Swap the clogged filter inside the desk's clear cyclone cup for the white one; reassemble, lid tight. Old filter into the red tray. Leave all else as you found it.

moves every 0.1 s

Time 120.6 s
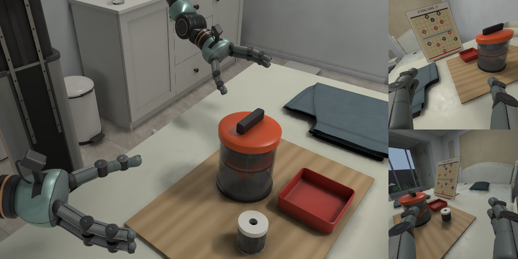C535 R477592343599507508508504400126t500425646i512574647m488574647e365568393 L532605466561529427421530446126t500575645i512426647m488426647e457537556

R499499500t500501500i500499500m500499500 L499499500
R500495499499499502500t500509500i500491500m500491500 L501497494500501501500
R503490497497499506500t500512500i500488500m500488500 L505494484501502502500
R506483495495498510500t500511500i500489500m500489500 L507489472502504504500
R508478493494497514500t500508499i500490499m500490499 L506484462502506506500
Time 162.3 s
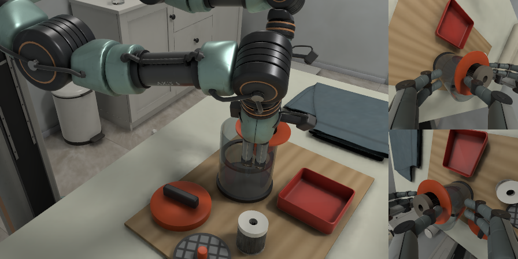C535 R529600384513587548476550416041t500471645i512529647m488529647e446554382 L538600415487587452477450416041t500529645i512471647m488471647e475551481

L496502496
R500500506t500484502 Lt500516502
hold
hold
R500498505 L496498497
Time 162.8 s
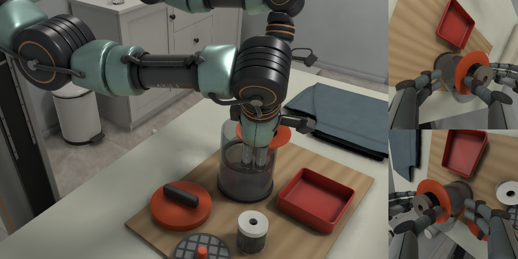C535 R529601384513587548477550416041t500470645i512529647m488529647e446554382 L538601415487587452477450416041t500529645i512471647m488471647e475551481

R500498504 L497498498
R500498503t500484501 L497498499t500516501
R500498503t500485501 L497497500
R499498503 L497498500t500514501
R499498502t500488501 L498498501t500512501
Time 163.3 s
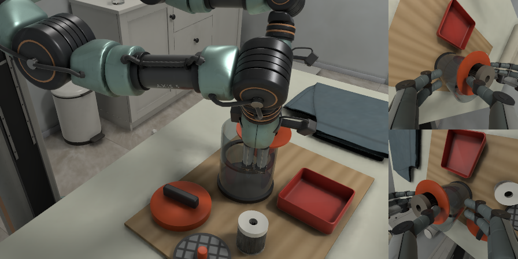C535 R530601383513587548477550416045t500466646i512529647m488529647e446553382 L539601416487587452477450416046t500534646i512471647m488471647e476551482

R498498499t500489501 L498498503t500510501
R497495497t500485500i500506500m500506500 L499496507t500508501
R495483496498498498500t500479498i500513500m500513500 L501489517498502498500t500505500
R494471497496495495500t500482498 L502481525496504494500t500510499i500492500m500492500
R495476504493492493500t500496499 L500483521493505491500t500511499i500484500m500484500
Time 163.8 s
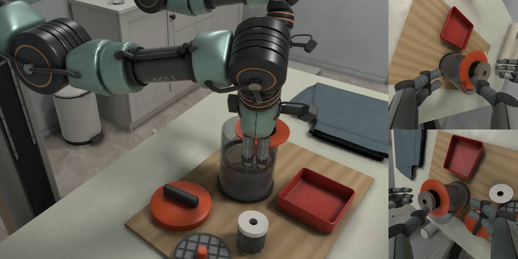C535 R528593380516588545484547413078t500445645i512540647m488539647e445555381 L540596423491585449471448420060t500544646i512468647m488468647e474557485

R497488511492490491500t500508501m500504500 L497489511491506489500t500508499i500482500m500482500
R498494514491488490500t500511501 L496493506490507487500t500503500
R499495513491488490500t500508501 L496493504490508487500
R499495513491489490500t500505500 L496494503490507487500t500499500
R499495513491488489500 L496495502490507487500
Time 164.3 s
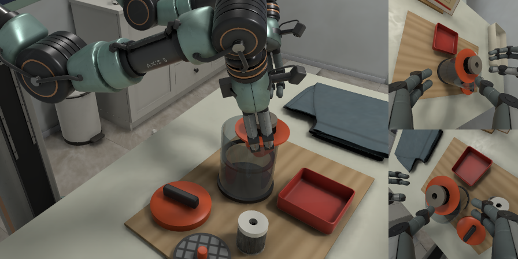C535 R528591387524591534511532406068t500456646i512542647m488542647e442563388 L539592425502575434448445435080t500549646i512452647m488452647e466570491

R498495514491488490500 L495495502490507487500
R499495514491489490500 L495494502490507487500
R499496514491489490500 L496495501490507487500
R499496513490488490500 L497496501490508487500
R499496512491489490500 L497496502490507488500
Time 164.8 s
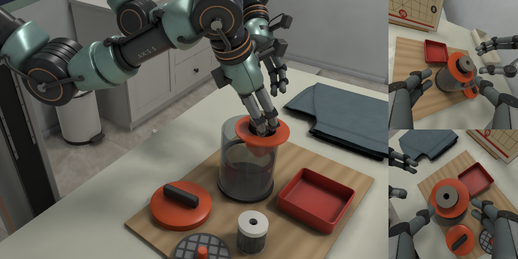C535 R528589394535590525536511407068t500457646i512542647m488542647e438570397 L537590425509560421427450454080t500549646i512452647m488452647e460578496

R499496511493491491500 L497495502491506489500
R499497509494493493500 L497496501493504492500
R499497506496495496500 L497497500496503494500
R499498503498497498500 L498499500498502497500
R499499500 L499499500
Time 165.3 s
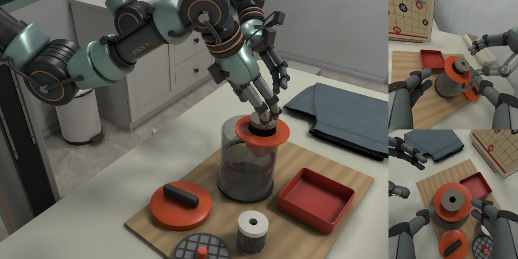C535 R528587397542588521546500411068t500457646i512542647m488542647e436573403 L537588426511552415419456463080t500549646i512452647m488452647e458581499

hold
hold
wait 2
L498499499
hold
hold
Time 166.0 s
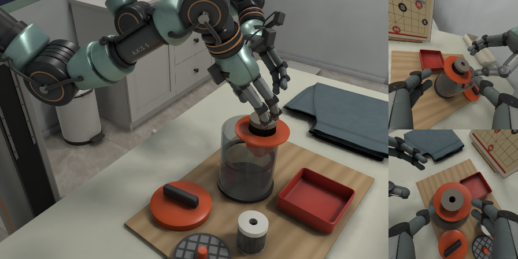C535 R528588397541588522546500411068t500457646i512542647m488542647e436573403 L537588425510552415419455463080t500549646i512452647m488452647e458581499

hold
L498499501497501497500
L497499501495503494500
L496499501493505491500
L496499501492506489500
L496500502491506488500
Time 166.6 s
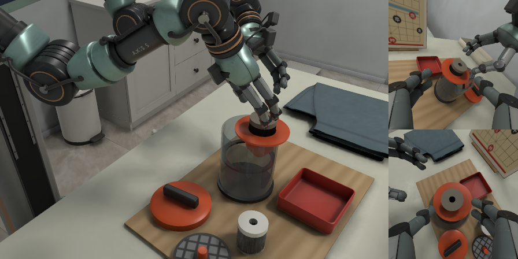C535 R528588397542588522546500411068t500457646i512542647m488542647e436573403 L536588425511542410411463472080t500549646i512452647m488452647e456583502

L496500502490507487500
L496500502490507487500
R499500501 L496500501490507488500
R502505503 L495500501490507487500
R504511505 L495499501490507487500
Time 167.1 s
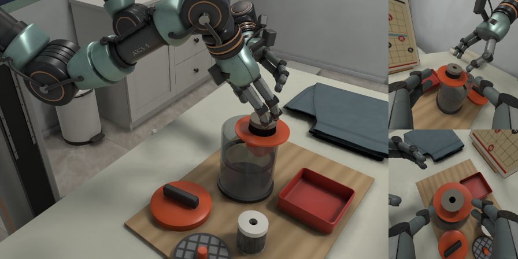C535 R529589398541588522546500411068t500457646i512542647m488542647e436573403 L534588426506523403402483490080t500549646i512452647m488452647e454585506

R505514506 L496499501491506488500
R505514506 L497499501492506490500
R505513505 L497499501494505492500
R505511505 L497499501495503494500
R502507503
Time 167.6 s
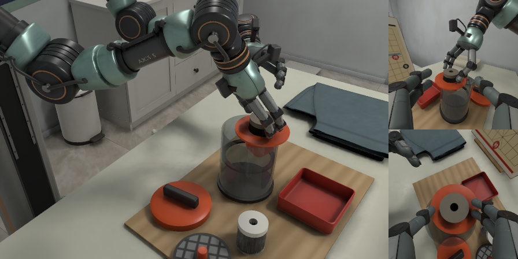C535 R532596401541588522546500411068t500457646i512542647m488542647e436574405 L532588426499509400400499501080t500549646i512452647m488452647e456584508

hold
hold
Rt500504500i500496500m500496500
Rt500505500i500495500m500495500
Rt500505500i500495500m500495500
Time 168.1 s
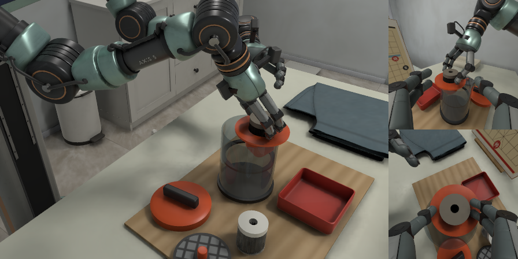C535 R533597401542588522546500411061t500461646i512538647m488539647e436574406 L532588426499508400400500501080t500549646i512452647m488452647e456584508

Rt500505500i500495500m500495500
Rt500505500i500495500m500495500
Rt500505500i500495500m500495500
Rt500505500i500495500m500495500
Rt500505500i500495500m500495500
Rt500506499i500496499m500496499
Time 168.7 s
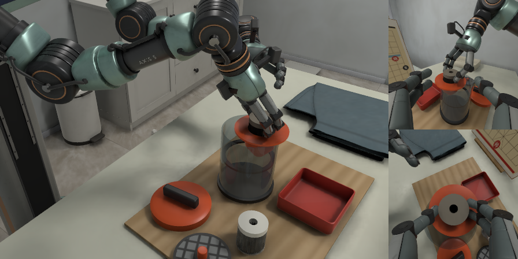C535 R533597401542588521546500411049t500467646i512533647m488533647e436574406 L532588426499508400400500501080t500549646i512452647m488452647e456584508

Rt500518495i500487497m500487497
Rt500529490i500477494m500478494
R499499501t500532487i500475492m500475492
Rt500532487i500473492m500474492
hold
hold
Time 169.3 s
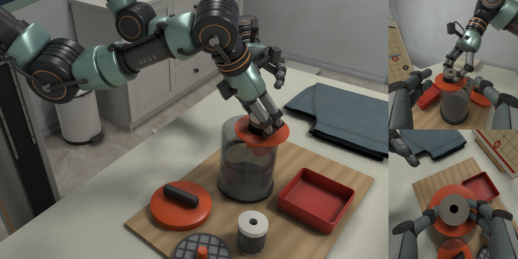C535 R533597401541588521546500411045t500469645i512532646m488532646e436574406 L532588426499508400400500501080t500549646i512452647m488452647e456584508

R496493500
R493487500
R494483501
R496479501
R498472500
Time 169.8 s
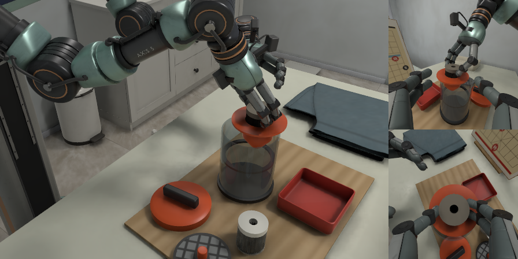C535 R531590401542588521546500411045t500469645i512532646m488532646e436573406 L532588426499508400400500501080t500549646i512452647m488452647e456584508

R498468500
R499470500
R499478500
R498487500
hold
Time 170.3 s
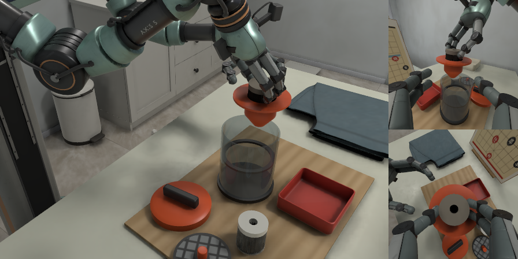C535 R531578401542588521546500411045t500469645i512532646m488532646e440568405 L532588426499508400400500501080t500549646i512452647m488452647e456584508

hold
R499499500
L498499498
L498500487500501499500
L498501476
L497501468501500499500
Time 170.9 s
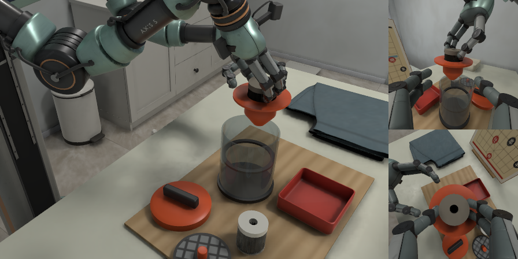C535 R531578401541588521546500411045t500469645i512532646m488532646e440568405 L532588421498508400400501502080t500549646i512452647m488452647e457582504

L497502466
L497501470
L498501476
L498500480
L498500483
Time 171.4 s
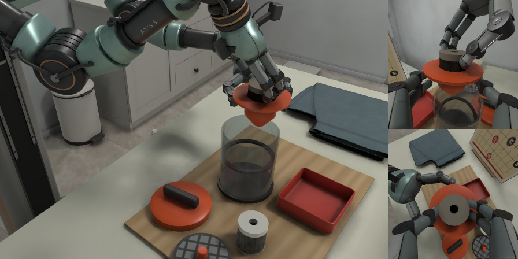C535 R531578401541588521546500411045t500469645i512532646m488532646e440568405 L531590405499509400400501502080t500549646i512452647m488452647e458578494

L498500490
hold
L499499501
Lt500496500i500504500m500504500
Lt500495500i500505500m500505500
Li500505500m500505500
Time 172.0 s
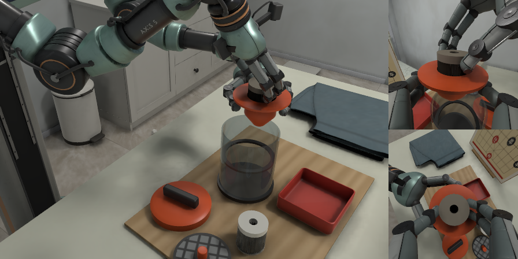C535 R531578401541588522546500411045t500469645i512532646m488532646e440568405 L531590402499509400400501501073t500545646i512456647m488456647e459577492

Lt500497500i500505500m500505500
Li500505500m500505500
Lt500496500i500505500m500505500
Lt500496500i500505500m500505500
Lt500495500i500505500m500505500
Lt500495500i500505500m500501500
Lt500495500i500505500m500499500
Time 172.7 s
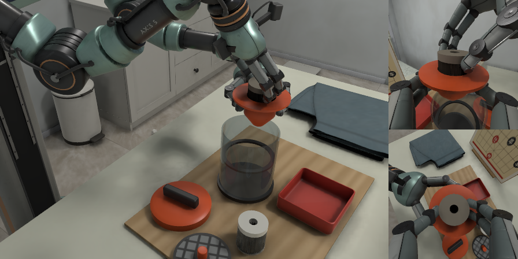C535 R530578401541588522546500411045t500469645i512532646m488532646e440568405 L532590402499509400400501501059t500539646i512463647m488462647e459577492

Lt500495499m500504499
Lt500483496i500514497m500515497
L498498500500500499500t500471492i500523495m500525495
Lt500468489i500527493m500527493
Lt500467489i500528493m500528493
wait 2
R499493501
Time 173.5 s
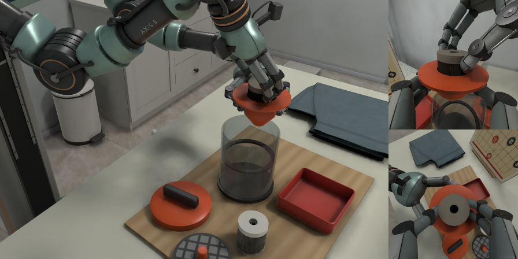C535 R530578401541588522546500411045t500469645i512532646m488532646e440568405 L531590402499509400400502501055t500536645i512464646m488464646e459577492

R499487501
R499483501
R499481500
R499481500
R498482500
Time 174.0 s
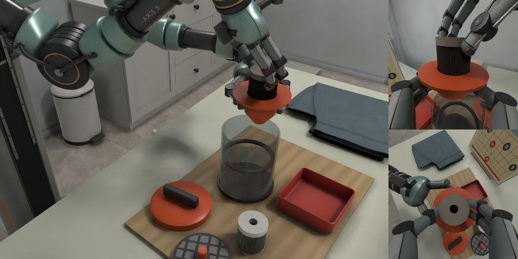C535 R531571401541589521546500411045t500469645i512532646m488532646e443565405 L531589402499509400400502502055t500536645i512464646m488464646e459577492

R498481500
R498481501
R499487501
hold
R498500500
hold
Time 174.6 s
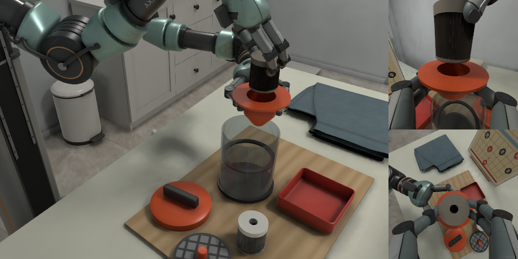C535 R530565401542588521546500411045t500469645i512532646m488532646e445562404 L531590402499509400400502501055t500536645i512464646m488464646e459577492

hold
hold
R498500500
L499499501
hold
hold
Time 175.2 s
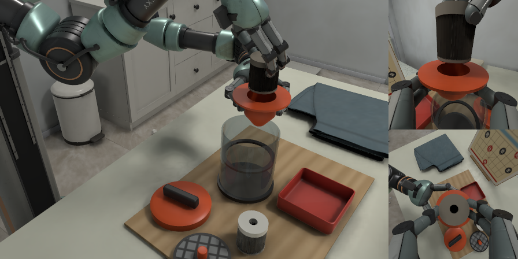C535 R530565401541588522546500411045t500469645i512532646m488532646e445563404 L531590402499509400400502501055t500536645i512464646m488464646e459577492

R499499501
hold
B503503500
B512510499
B524521499
B533529498
B539534498
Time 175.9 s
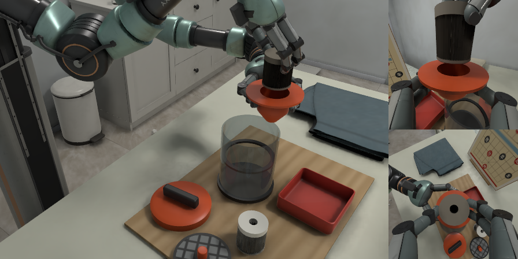C535 R540565404542588522545500411045t500469645i512532646m488532646e456562408 L541590406499509400400502502055t500536645i512464646m488464646e470577497

B540534498
B535531499
B526523499
B514512499
hold
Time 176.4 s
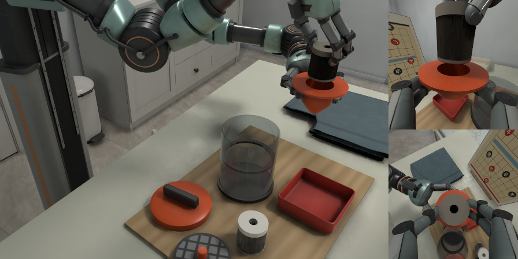C535 R562566414541589521545500411045t500469645i512532646m488532646e475563417 L563591415498509400400502502055t500536645i512464646m488464646e490577505

hold
hold
hold
hold
L502500502
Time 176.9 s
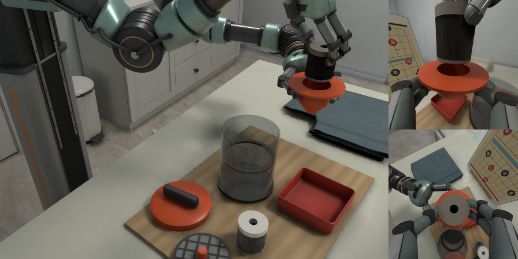C535 R560565413542588521545500411045t500469645i512532646m488532646e475562417 L561590414498509400400502502055t500536645i512464646m488464646e489577505

hold
hold
hold
hold
R500499490500500498500 L502498505502500497500
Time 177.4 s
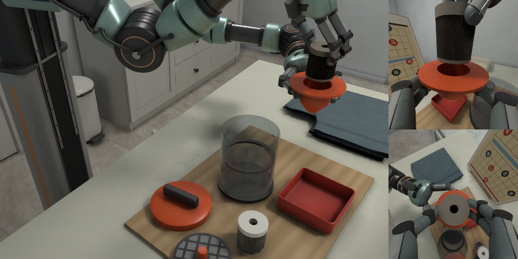C535 R560565413542588521545500411045t500469645i512532646m488532646e475563417 L561590414498509400400502502055t500536645i512464646m488464646e489577505

R501499477499500496500 L504497509504500494500
R500500465499500495500 L506496512506500491500
R500503459499500494500 L506495514507500489500
R500514459 L507495517508500487500
R500527465 L509495519509499487500
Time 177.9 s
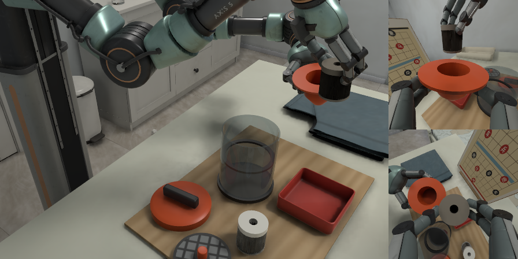C535 R561568395549585520545495411045t500469645i512532646m488532646e471565402 L565589421501521402402519503055t500536645i512464646m488464646e490578508

R500538477500500501500 L510495519508499487500
R500545487500499504500 L509495519508500486500
R500546493500499505500t500531489i500473491m500473492 L508495517508500488500
R500545494500500505500 L507495515507500489500
R499541495500500503500 L504496511505500492500
